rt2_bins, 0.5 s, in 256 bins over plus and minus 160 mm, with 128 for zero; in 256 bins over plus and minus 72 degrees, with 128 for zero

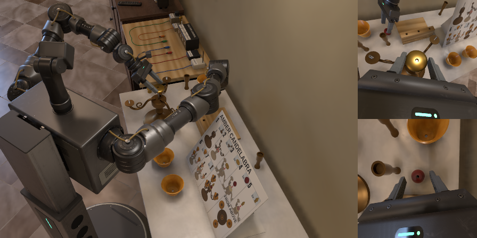R 748 -183 60, 23 38 -90, 86 -51 0, 61. L 506 -44 230, 22 -68 -70, -95 -31 0, 55. Base. Camera -399 -776 1215, 57 39 -72, 56 -83 -1

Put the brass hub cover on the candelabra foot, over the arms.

0 128 128 128 128 128 128 113 128 129 104 128 128 128 150 128 128 128
